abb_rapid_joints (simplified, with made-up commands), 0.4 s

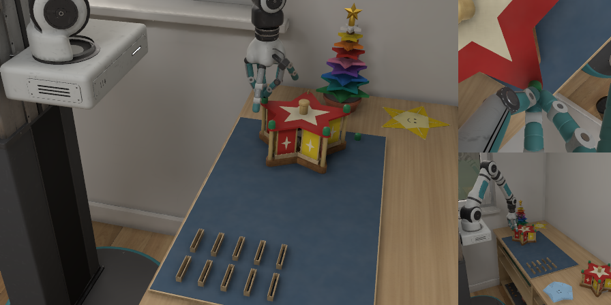R joints -33 31 115 0 34 -129, 456 264 911, 0 1 -100, -95 31 0, 0, tips 0 -5 146, 105 -34 135, 8 6 149, -5 5 150, -105 -34 135. Torso joints 724. Base. Camera 691 -1012 1561, -21 81 -54, 97 25 0
MoveAbsJ [-33.5,30.9,114.8,0.4,33.8,-129.1], v10, fine, tool0;
g_MoveTo 0.0;
Set_thumb [0.0,-4.8,146.5];
Set_index [105.2,-34.0,135.4];
Set_middle [7.5,5.5,148.7];
Set_ring [-4.9,4.6,150.3];
Set_little [-105.1,-33.9,135.3];
Set_torso [724.4];
Set_base [0.0,0.0,0.0];

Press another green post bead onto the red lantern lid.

MoveAbsJ [-31.8,32.7,107.6,0.1,39.2,-131.0], v150, fine, tool0;
Set_thumb [0.0,-5.0,144.7];
Set_index [108.7,-35.1,132.9];
Set_middle [3.5,4.5,145.2];
Set_ring [-1.4,2.0,148.3];
Set_little [-108.6,-35.0,132.9];
Set_base [0.1,0.0,0.0];
